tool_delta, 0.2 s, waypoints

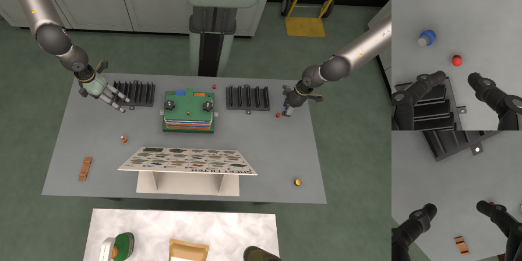R -347 751 429, 0 100 -1, 94 0 -35, 51, tips 0 -35 145, 23 102 129, 0 33 147, -23 102 130. L 415 828 436, 0 100 0, -28 0 -96, 27, tips 0 24 145, 23 -103 129, 0 -22 146, -23 -103 129. Base. Camera 906, 2 93 37, 100 -3 0

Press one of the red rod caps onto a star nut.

R500499501500500500499i500500500m500500500r500502499 L499500500500500500501t500500500i500500500m500500500r500500500
